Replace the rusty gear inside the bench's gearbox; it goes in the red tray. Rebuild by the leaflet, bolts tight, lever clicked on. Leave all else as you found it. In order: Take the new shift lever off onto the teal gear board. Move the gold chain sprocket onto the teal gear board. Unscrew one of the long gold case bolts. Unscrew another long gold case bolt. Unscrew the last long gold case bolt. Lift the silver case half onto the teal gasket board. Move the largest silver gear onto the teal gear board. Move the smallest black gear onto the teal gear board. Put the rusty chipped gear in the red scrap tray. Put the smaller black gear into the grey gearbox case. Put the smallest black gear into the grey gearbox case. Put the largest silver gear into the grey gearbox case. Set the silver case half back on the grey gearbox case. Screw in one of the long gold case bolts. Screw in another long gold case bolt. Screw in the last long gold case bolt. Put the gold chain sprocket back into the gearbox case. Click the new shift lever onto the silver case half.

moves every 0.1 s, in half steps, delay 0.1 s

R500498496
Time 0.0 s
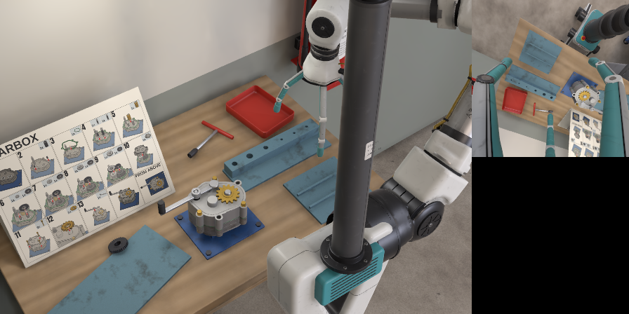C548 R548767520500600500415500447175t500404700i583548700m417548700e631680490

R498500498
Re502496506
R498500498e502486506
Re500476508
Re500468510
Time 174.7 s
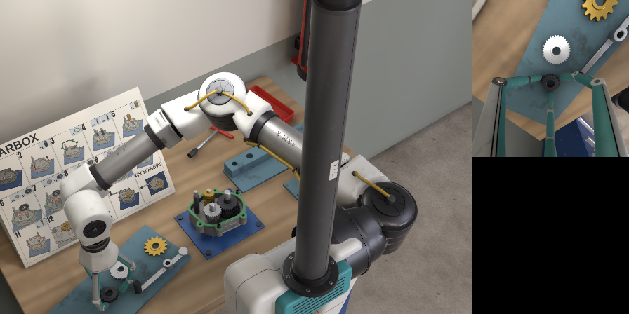C548 R429832445500600500580500440044t500472699i525515700m475514699e497725491

hold
Rt500505500i495497500m504498500
Rt500499500i500499500m504498500
Rt500501500i499499500m501500500
Rt500505498i493496497m505497498
Rt500507498
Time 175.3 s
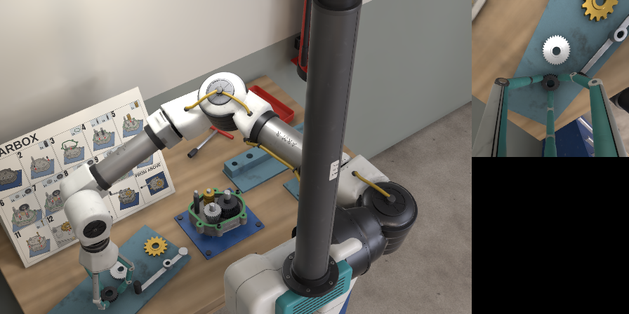C548 R429832445500600500580500440036t500475700i522512700m479512700e497725491

Rt500505499i493496498
Ri495496499
hold
hold
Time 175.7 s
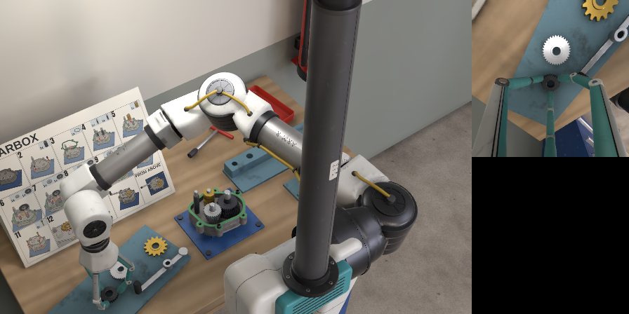C548 R429832445500600500580500440034t500477699i520512700m479512699e497725491

R500478498
R502456500
R514430508i494496498m505497499
R531416523i493496498
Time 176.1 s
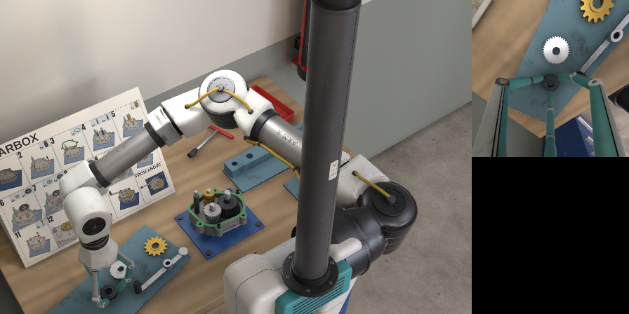C548 R429829445500600500580500440034t500476699i521512700m479512699e497724491

R561414548t500505499i493495498m506496499
R588418568m507496498
R608424583i493495498
R616426589500500500500t500506498
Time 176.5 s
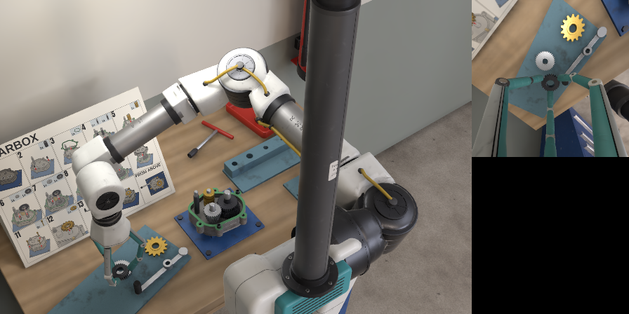C548 R438816453500600500580500440034t500476699i520512700m480512699e507715497

R620426591
R622428591
R622434593e653464550
R622440595e657468540
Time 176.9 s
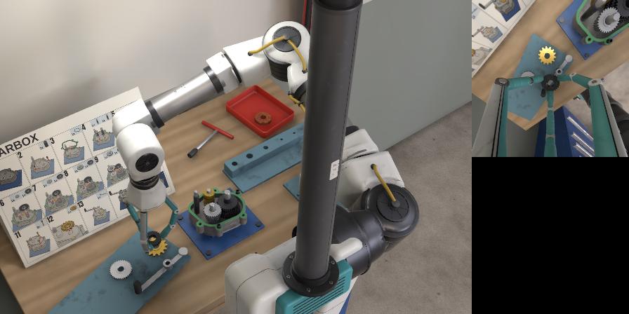C548 R457805468499600500580501440034t500477699i520512700m480512699e528707509

R626450597
R628460597
R630472597
R628484597
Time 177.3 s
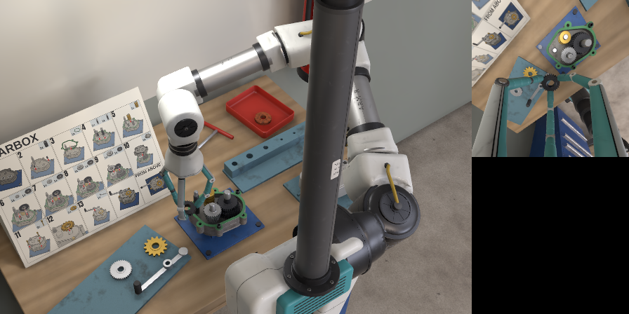C548 R476798483499600500580501440034t500477699i520512700m480512699e554703515

R616502589e644522502
R598518575e618524497
R565528548
R535530525
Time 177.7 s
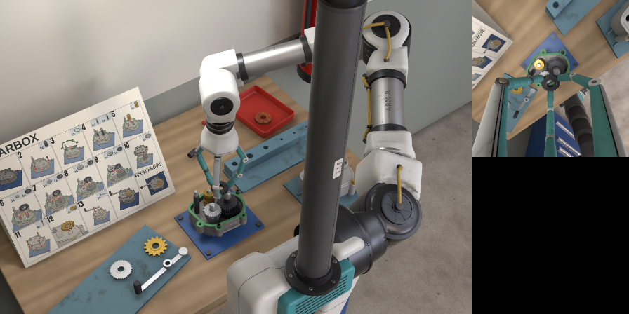C548 R494798497499600500580500440034t500477699i520512700m480512699e577706516

R514522508
hold
hold
hold
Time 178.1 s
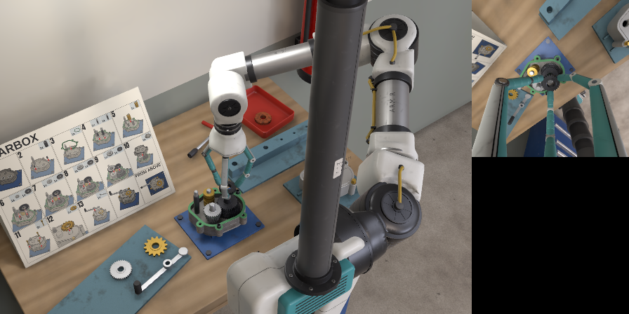C548 R497802500500600500580500440034t500477699i520512700m480512699e582708516

hold
R498506498
R498514498
R498522498
R500528498
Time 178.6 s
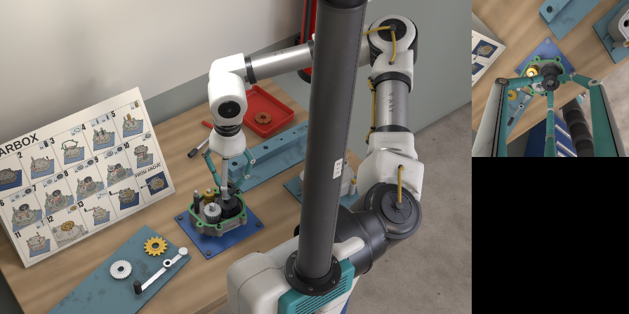C548 R497804500500600500580500440034t500477699i520512700m480512699e582709516

R500536498
R500540498
R498538498
R500532496
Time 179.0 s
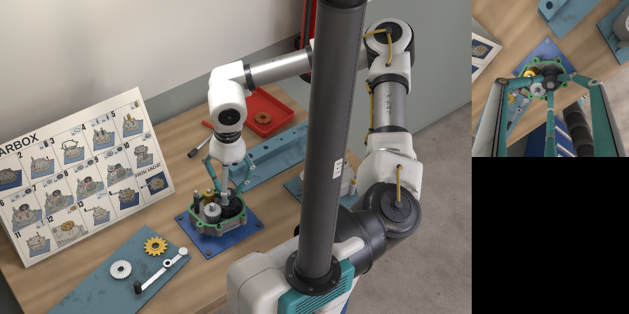C548 R497809500500600500580500440034t500477699i520512700m480512699e581711517

hold
hold
hold
R498500498
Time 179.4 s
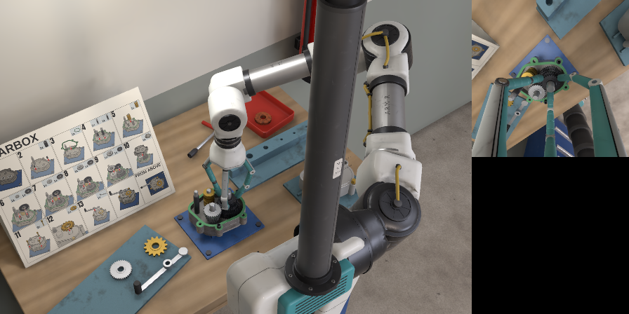C548 R497813500500600500580500440034t500477699i520512700m480512699e580714517

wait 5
R498498496
hold
Rt500505499i492496498m506495498
hold
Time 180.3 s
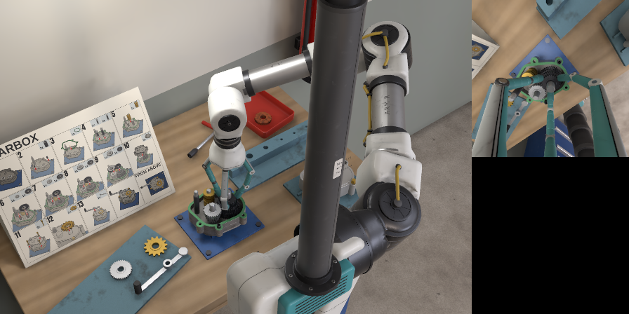C548 R497813500500600500580500440034t500477699i521512700m480512699e580714517

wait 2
Rt500502500i496498499m504498499
Rt500501500i500499500m500501500
Rt500499500i501500500m499501500
Rt500498500i501501500m498501500
Rt500498500i502501500m498501500
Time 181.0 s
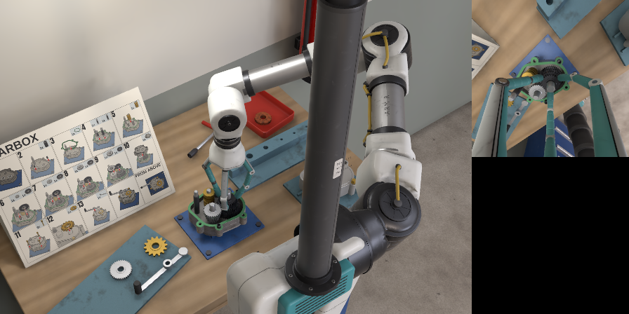C548 R497813500500600500580500440037t500475699i522513700m478512699e580714517

Rt500497500i502502500m497501500
Ri503502500
Ri502501500m498501500
hold
Rt500499500
R500486498t500498500
R500466498
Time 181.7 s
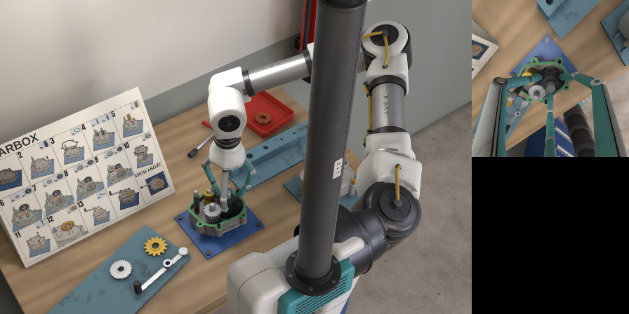C548 R497813500500600500580500440044t500473699i525515700m475514699e580714517

R498442496
R498422496e514466488
R482418488500494500500t500495500i505503500m495503500e498462490
R459428473500484500500t500494500e464462493
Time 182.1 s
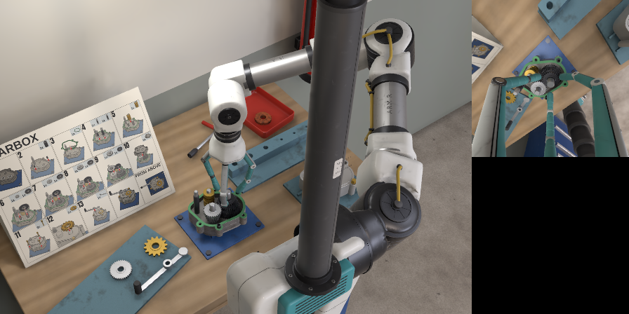C548 R497806500500600500580500440045t500471699i525515700m475514699e581711517

R423448452500470500500m496503500
R390472433500458500500
R366494419500450500500
R356512410500446500500
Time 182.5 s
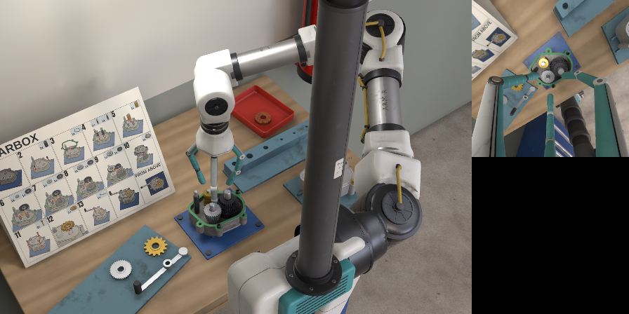C548 R488797495500600500587500450056t500465699i530518700m470517699e571705516

R354526408500444500500e330514482
R356540408500444500500
R360554410500446502500
R364566414500448502500
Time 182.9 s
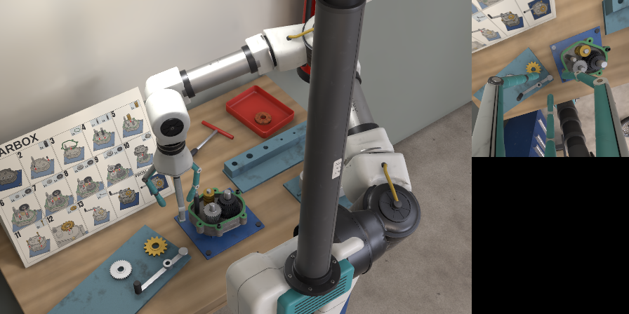C548 R466800481501600500597499477056t500465699i530518700m470517699e544707514

R368572417500450502500
R374576421500452502500
R390570429500458502500
R415562446502468504500
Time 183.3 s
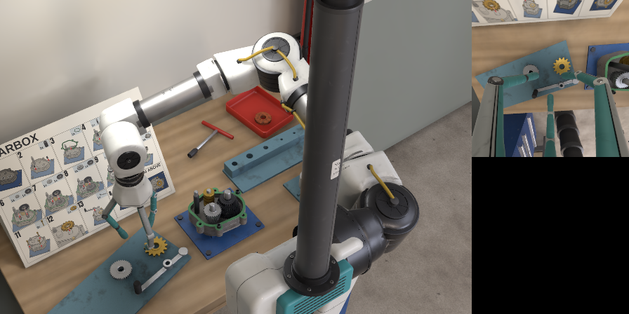C548 R445811468501600500600499505056t500465699i530518700m470517699e520715507

R445544463502478504500
hold
R490510490500494502500
R498502496
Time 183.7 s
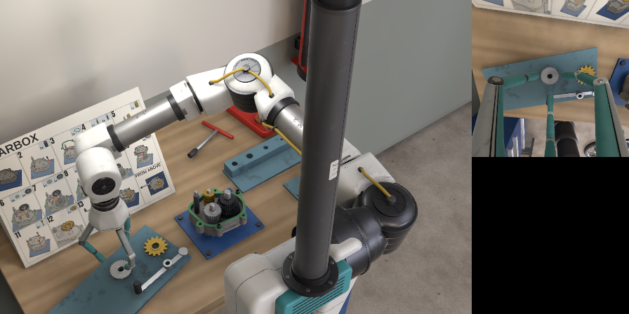C548 R434820462501600500598499520056t500465699i530518700m470517699e509722501

hold
hold
hold
R500520498
R502540498
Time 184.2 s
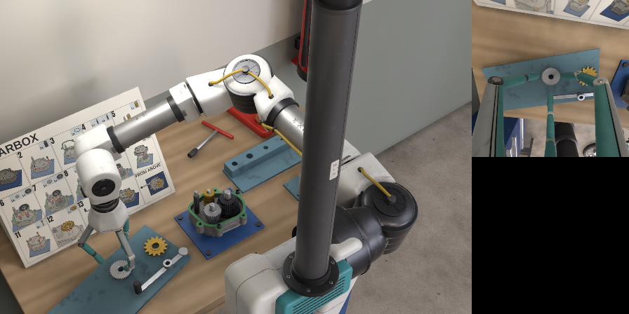C548 R433820461500600500598500521056t500465699i530518700m470517699e509722501

R502556498e492528498
R502556496
R500548498
R500538496
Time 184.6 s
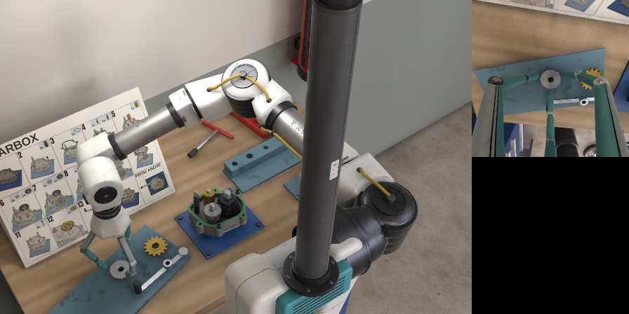C548 R434827461500600500598500521056t500465699i530518700m470517699e508726501

R500524498
hold
hold
Rt500502500i497498500m502499500
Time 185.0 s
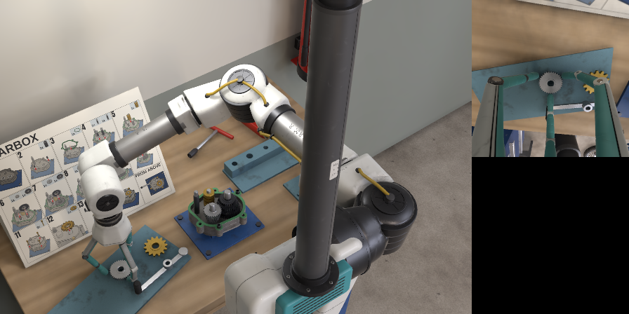C548 R434832461500600500598500521056t500465699i530518700m470517699e508728500

Rt500505500i495497500m504497500
hold
Rt500505500i495497500m504498500
Rt500505500i500499499m501500500
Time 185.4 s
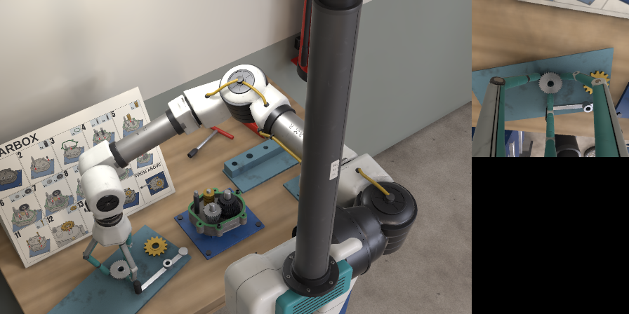C548 R434832461500600500598500521049t500469699i526516700m473515700e508728500

Rt500501500i498498499m501500500
Rt500504499i492495498m507496498
Rt500504499i490495498m508495498
Rt500505499m508495498
hold
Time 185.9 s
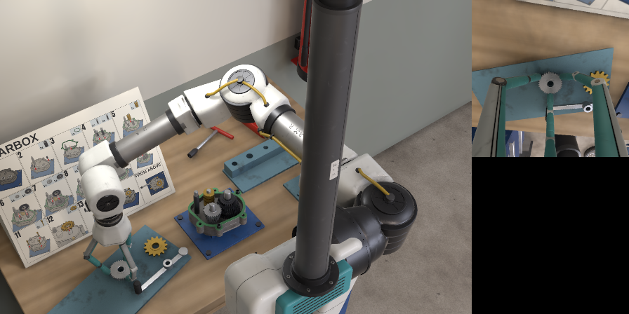C548 R434832461500600500598500521046t500471699i525515700m474515699e508728500

Ri492496498
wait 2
R500478498
R504452500
R524422513
R551402527
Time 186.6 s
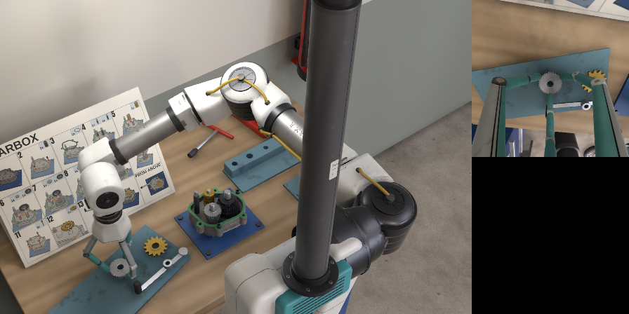C548 R434829462500600500598500521046t500471699i525515700m474515699e508727501

R583394546
R607394559
R622398567
R630402571e647442548
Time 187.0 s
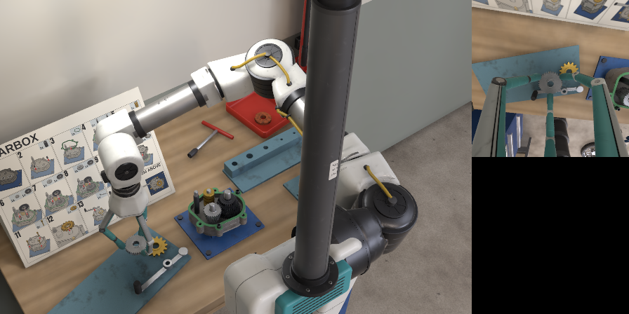C548 R446813469499600500598501521046t500471699i525515700m474515699e520717507

R636412576e657446540
R640422578
R644442580
R642466580
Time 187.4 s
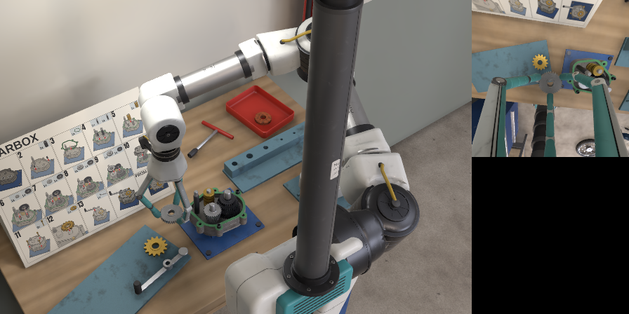C548 R468800482499600500598501521046t500471699i525515700m474515699e545708515

R620496567
R589522548
R551532527
R524532511
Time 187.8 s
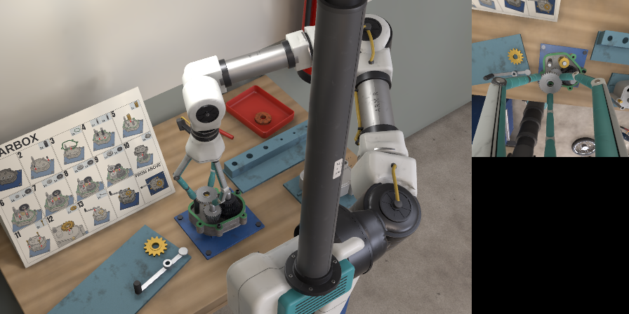C548 R486799492499600500598501521046t500471699i525515700m474515699e568709517

R508522502
hold
hold
hold
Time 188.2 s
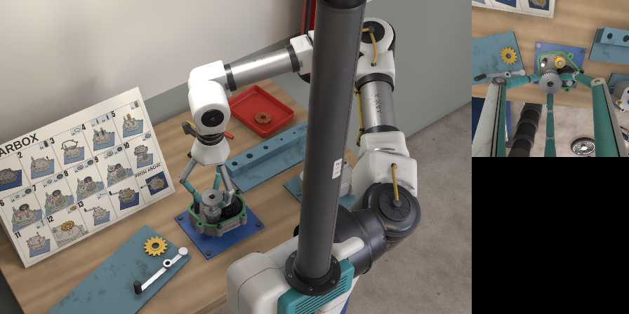C548 R488803493500600500598500521046t500471699i525515700m474515699e571712518

hold
R498508498
R498520498e502506502
R498528498m509497498
R500528498
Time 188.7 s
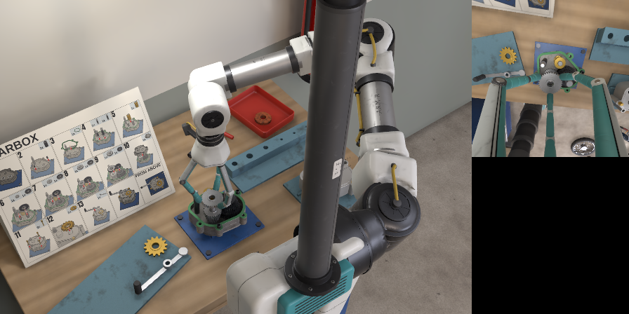C548 R488805493500600500598500521046t500471699i525515700m474515699e571712518

R500526498
R500526496
R500526496
R498524496
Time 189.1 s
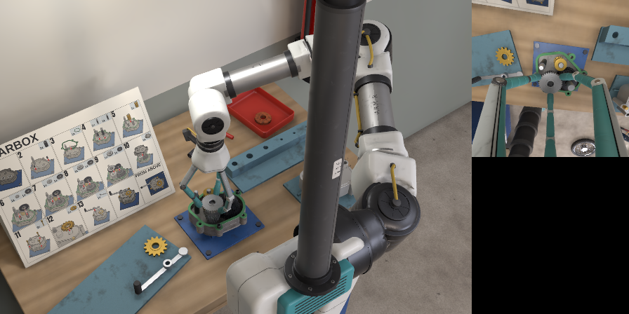C548 R488809493500600500598500521046t500471699i525515700m474515699e570714518

R498516498
hold
hold
hold
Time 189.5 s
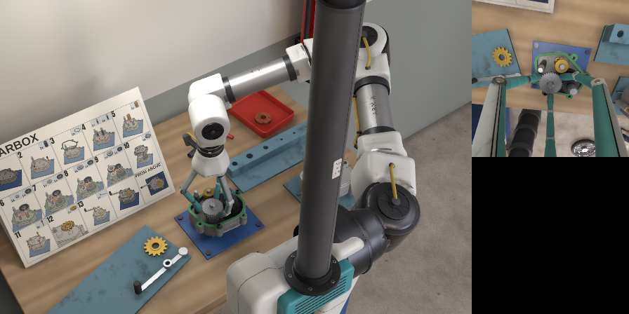C548 R488813493500600500598500521046t500471699i525515700m474515699e569716519

Rt500504499i494498499m506497499
Rt500501500i498499500m502499500
Rt500499500i501500500m499500500
Rt500498500i501500500m499501500
Rt500498500i502501500m498501500
Rt500497500i502501500m498501500
Rt500496500i503502500m497502500
Rm498501500
hold
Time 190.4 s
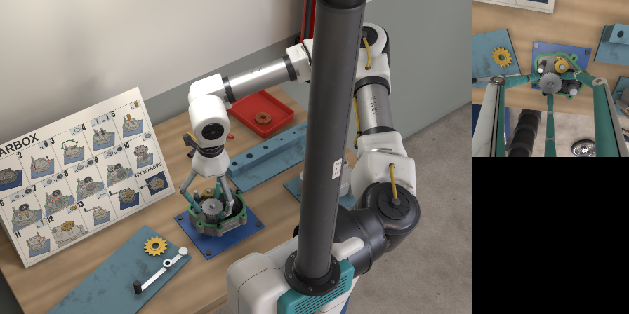C548 R488813493500600500598500521053t500467699i528516700m471517700e569716519

hold
R500494496
R500476496
R500452496
R500428498
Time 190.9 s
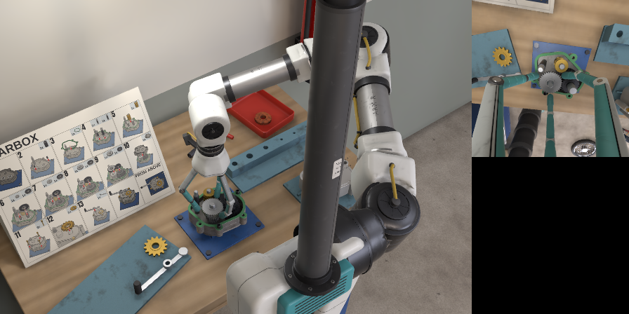C548 R488811493500600500598500521056t500465699i530517700m470517700e569715519

R508416500500498500500t500497500i503501500m498501500
R540424515500486500500t500492500i508504500m493504500e562472488
R577440530500472500500t500487500i512507500m489507500e600484483
R617464547500458500500t500484500i514508500m486509500
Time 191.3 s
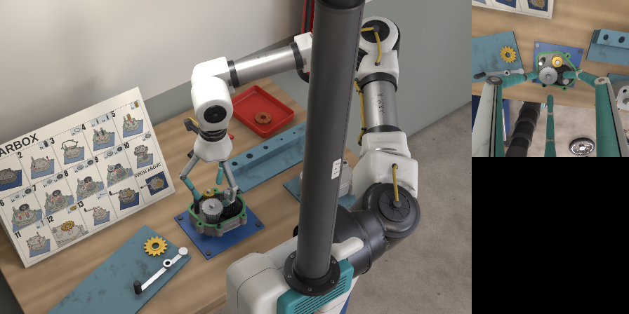C548 R491800495500600500597500524067t500460699i535520700m466520700e573711517

R645486560500448498500t500483500i515509500m485509500
R658504566500442498500t500483500i515509500m484509500
R664518568500440498500t500483500i515509500m484509500e680552441
R664528566500440498500t500487500i512507500m488507500
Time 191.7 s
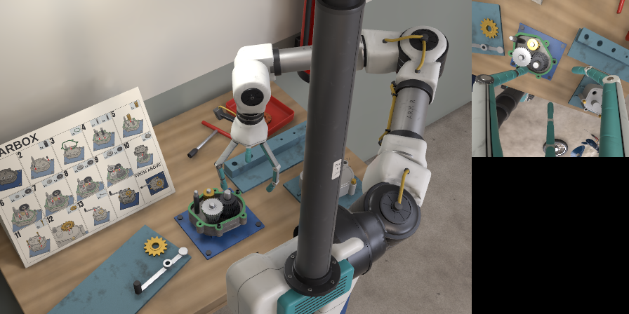C548 R512798504499600500587501549111t500437700i554531700m446531700e597713513

R662536564500440498500
R660542564502440498500i503502499
R660548564502440498500
R656550564502442498500
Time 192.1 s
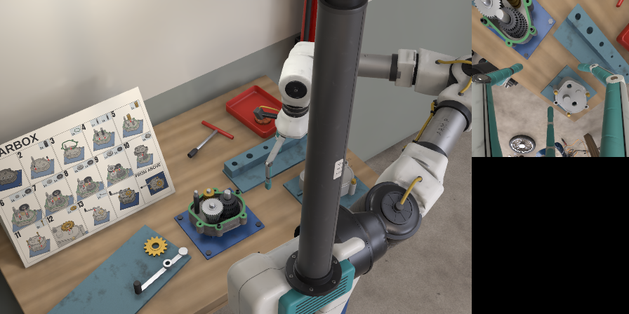C548 R538803515499600500567501574132t500427700i563536700m437536700e623723502

R649552560500446498500
R623548549500456498500
R589540536500468498500
R554526519502480498500
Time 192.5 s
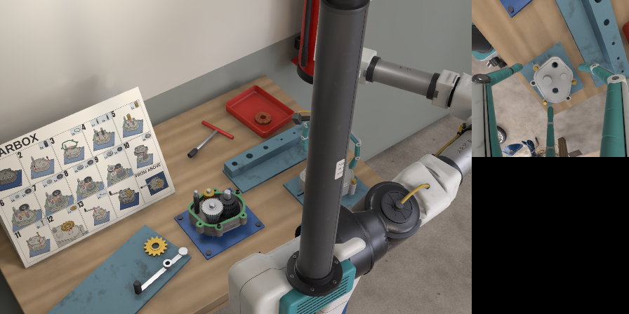C548 R560812525499600499544501590132t500427700i563537699m437536700e639732488

hold
hold
R502500498
hold
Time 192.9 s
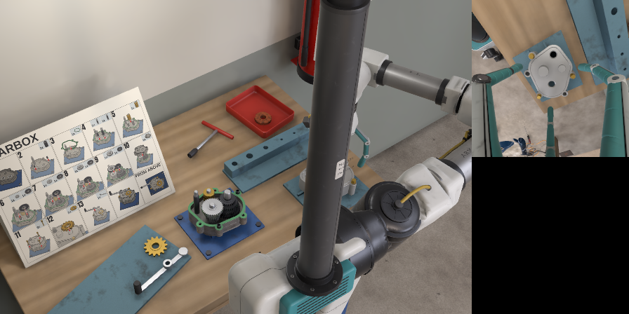C548 R565814527500600500538500592132t500427700i563537699m437536700e642734484

hold
R498518498500498500500
R496538498500496500500
R496554498
R496560498
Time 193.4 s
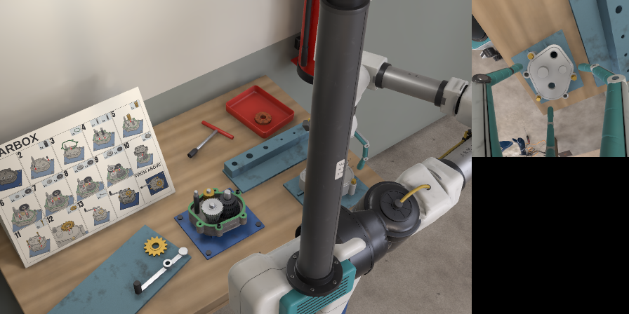C548 R565818527500600500537500593132t500427700i563537699m437536700e642735484

R498554498
R500542496
R500524496
hold
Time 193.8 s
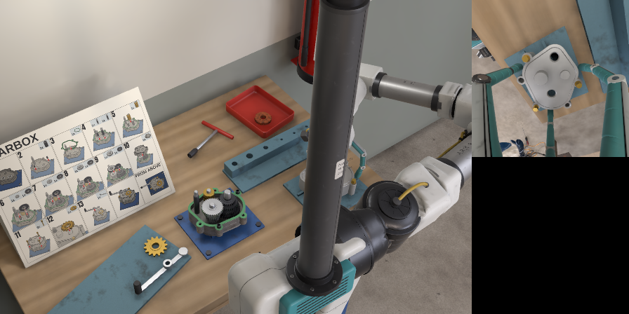C548 R564826527500600500537500593132t500427700i563537699m437536700e641735485

hold
Rt500503500i497498500m501499500
Rt500508500i492495500m506496500
R498498498t500512500i489493500m509494500
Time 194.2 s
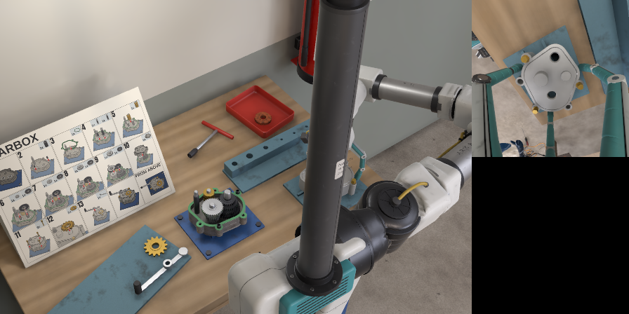C548 R565827527500600500537500593130t500429700i561536699m438536700e641735485

Rt500512500i489494500m509495500
Rt500504500i494496501m504498500
Rt500512501i484490501m515491501
R500498498t500520500i473483500m526485500
Rt500524500i470481499m529483499
Rm529484499
Ri470482499
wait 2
R498480498
R498460498
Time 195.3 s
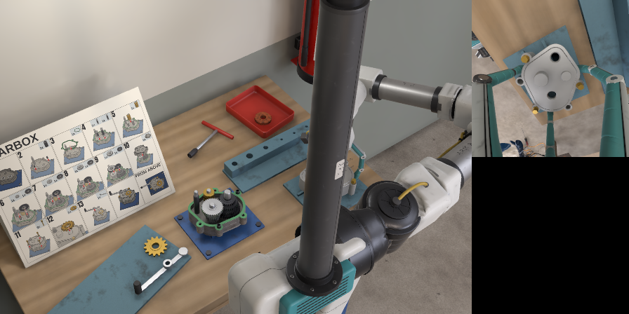C548 R565827527500600500536500593119t500434699i558534699m443533700e641735485

R488434494
R474414487
R445398475i470480499e479474525
R413390464e461462547
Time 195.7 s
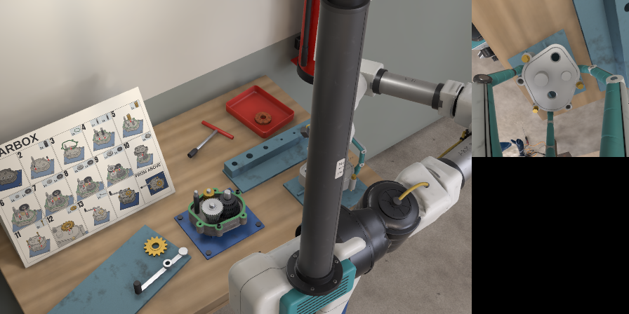C548 R563821526500600500537500593119t500435699i558534699m443533700e641735485

R389388453
R375392447
R367402443
R361412440e396428573
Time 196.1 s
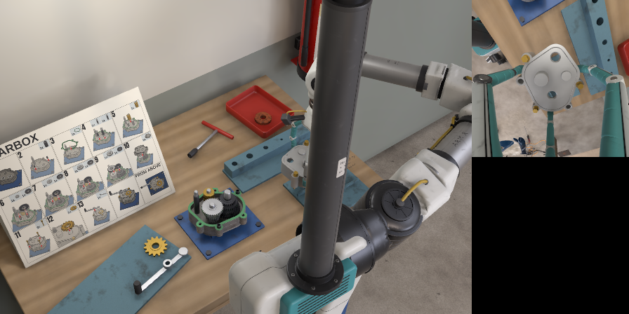C548 R549804521500600500537500593119t500435699i558534700m443533700e633728494

R354426438
R350438436
R346456434
R344472434e351452556
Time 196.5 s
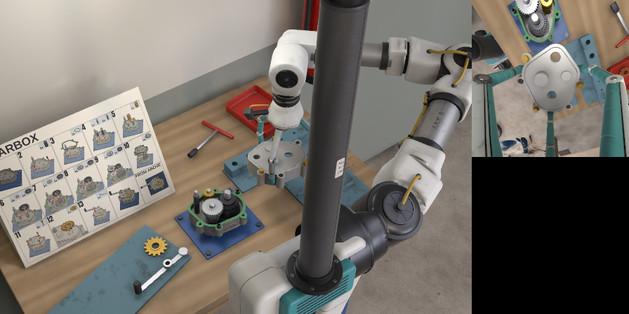C548 R526793512500600500537499593119t500435699i558534700m443533700e614717506

R346488436500498502500m528485499e349460546
R356500438e355468534
R387516449
R423526464
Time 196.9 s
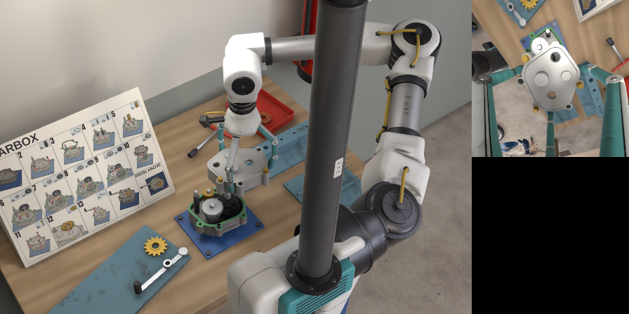C548 R503790503501600500536499593119t500435699i558534700m443533700e589709514

R459522479
R484512490
hold
hold
